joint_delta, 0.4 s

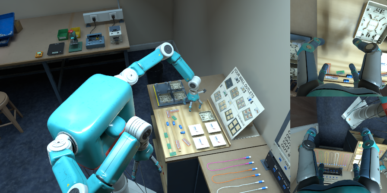R joints 96 53 -49 103 113 -115 -11, 382 -172 1314, 0 0 -100, 0 100 0, 126, tips 0 -73 123, 72 0 123, 0 72 123, -72 0 123. L joints 50 91 -94 87 -77 44 5, 328 604 890, 0 -1 -100, 100 7 0, 91, tips 0 53 123, 52 0 123, 0 -52 123, -52 0 123. Torso joints 567. Base. Camera 682 -598 2170, -38 62 -69, 88 47 -7

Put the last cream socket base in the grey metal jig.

L554370520333521581720499i500500500m500500500r501500500 B500500500
